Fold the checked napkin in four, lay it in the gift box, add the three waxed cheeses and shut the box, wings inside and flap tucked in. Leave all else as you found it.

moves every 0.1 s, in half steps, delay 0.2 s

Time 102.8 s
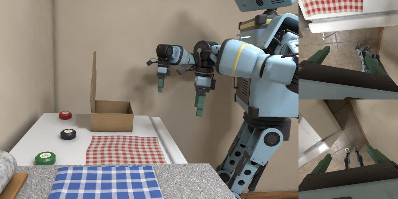C514 R522564562501600500515500599110e578524613 L552559451501600500514500599110e609511400

hold
R500508500 L500506500
R503524499499500497500e497532497 L502520501499500497500e497504497
R504540499499500496500e492560499 L503534499499500496500e492504493
R504552501e487580502 L502546501e489504490
R498546499500500500500e487578502 L500546500500500500500e491500488
R500548500e489574500 L500548500e491498490
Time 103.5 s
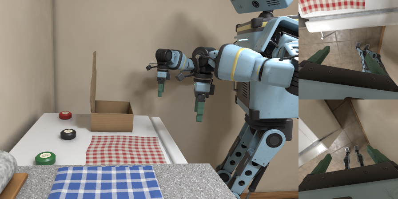C514 R523570562503600500515500599110e577531612 L553564451503600499514500599110e608512400

R500542500e489568500 L500544500e490490492
R498536499e489562500 L498538499e489482494
R498534499e488556504 L498536499e486476497
R500536500e487550508 L499536502e485470501
R499534502e485544512 L499536502e485470505
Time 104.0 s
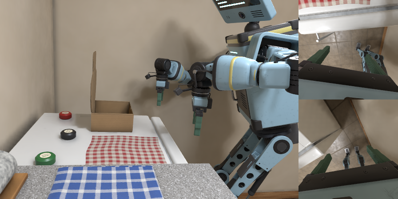C514 R523584562503600500515500599110e574551613 L553578451503600499514500599110e606511398

R500534500501500503500e484540514 L497534501501500503500e487478506
R500534500e487540512 L497536501e491492507
R497498501499500502500 L501506498499500497500e498514499
L511530500
hold
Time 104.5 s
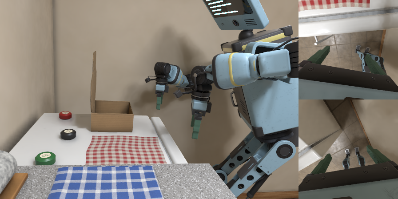C514 R523589562502600500515500599110e571560614 L551580451499600500514500599110e604501399

hold
R502502501
hold
L501502503
L503502510503502497500
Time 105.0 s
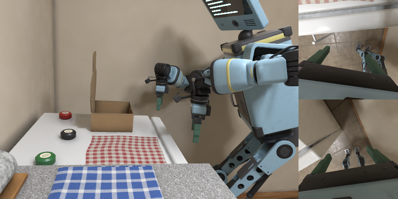C514 R523590562502600500515500599110e571561614 L553584451503600500514500599110e603506398

L507502517508504495500e505528498
L509502527513508494500e501534496
L510500538517512493500
L510500550520516490500e492564504
L510496561523520489500
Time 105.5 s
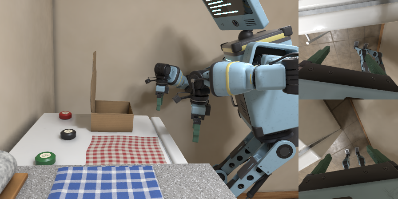C514 R523590562503600500515500599110e572560614 L554584454506600505517494598110e603511398

L511490570527526489500e481578512
L513484577529534489500e469574521
L513478583529540491500e456572529
L512470585528544493500e447568536
L515464582527546495500e442560543
